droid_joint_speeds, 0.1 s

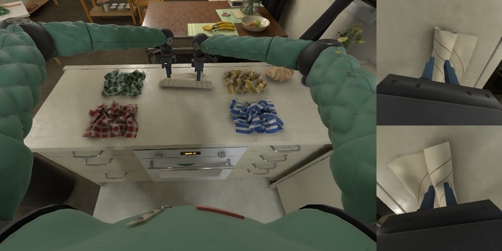R joints 81 23 -98 73 -95 77 -33, 917 -65 972, 0 0 -100, -100 10 0, 24. L joints 89 27 -107 77 92 -73 -45, 911 112 1000, 0 0 -100, 100 -10 0, 24. Torso joints 831. Base. Head 0 55. Camera 133 0 1582, 57 0 -82, 0 -100 0

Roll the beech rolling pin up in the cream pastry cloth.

[0.00, -0.05, 0.01, -0.14, 0.02, 0.01, -0.09, 0.78, 0.00, 0.00, 0.00, 0.00, 0.00, 0.00, 0.00, 0.78, 0.000, 0.000, 0.000, 0.00, 0.00, 0.00]
